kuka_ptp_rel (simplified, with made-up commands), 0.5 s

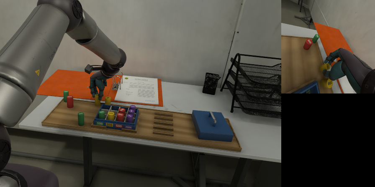R joints 12 63 -13 61 -120 -48 89, 719 -104 63, 0 0 -100, 80 60 1, 21, tips 15 26 124, 24 62 126, 7 63 126, -10 40 66, -21 39 59. Torso joints 626. Base. Camera -205 -222 538, 90 -7 -44, -4 -100 8

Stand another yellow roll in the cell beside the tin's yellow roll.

GRIP(3.6)
SET_thumb({thumb_x 0.7, thumb_y 10.9, thumb_z -2.2})
SET_index({index_x -0.5, index_y -2.1, index_z -1.0})
SET_middle({middle_x 0.0, middle_y -5.0, middle_z -2.1})
SET_ring({ring_x 0.0, ring_y 0.0, ring_z -3.0})
SET_little({little_x -0.2, little_y 0.0, little_z -3.0})
